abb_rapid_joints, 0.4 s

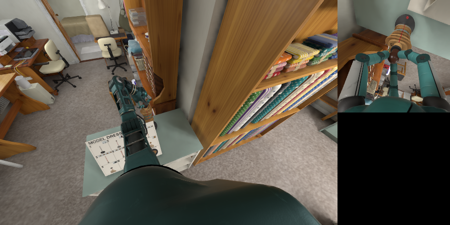R joints -2 54 57 -52 -108 -85, 654 -92 1103, 18 -19 -97, 29 95 -13, 23, tips 0 -20 151, 17 10 151, -17 10 151. Torso joints 794. Base. Head -24 52. Camera 99 -30 1682, 56 -25 -79, -41 -91 0
MoveAbsJ [-1.9,54.0,56.9,-52.1,-107.7,-85.2], vmax, fine, tool0;
g_MoveTo 23.1;
Set_thumb [0.0,-20.2,150.9];
Set_index [16.8,9.7,150.6];
Set_middle [-17.3,10.0,151.1];
Set_torso [793.9];
Set_base [0.0,0.0,0.0];
Set_head [-24.1,52.1];

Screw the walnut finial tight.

MoveAbsJ [-1.8,63.6,36.2,-49.3,-112.5,-65.8], vmax, fine, tool0;
g_MoveTo 9.2;
Set_thumb [0.0,-19.3,150.9];
Set_index [15.9,8.7,150.7];
Set_middle [-16.2,8.9,151.1];
